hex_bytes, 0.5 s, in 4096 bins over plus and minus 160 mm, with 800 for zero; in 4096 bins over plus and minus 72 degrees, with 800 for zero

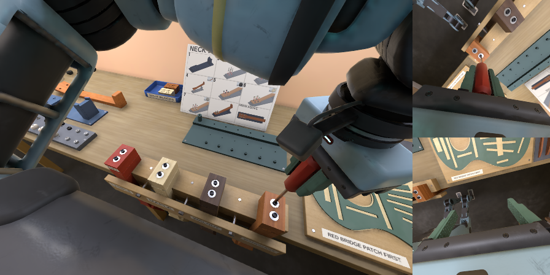R 404 145 -38, 0 100 0, 94 0 -34, 110. L 152 226 112, -1 100 1, -15 -1 99, 26. Base. Head 20 48. Camera 447, 0 74 67, 100 0 0

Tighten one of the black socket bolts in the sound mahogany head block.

80080080080080080000081580D7FD7FC800197FFF800800800800800
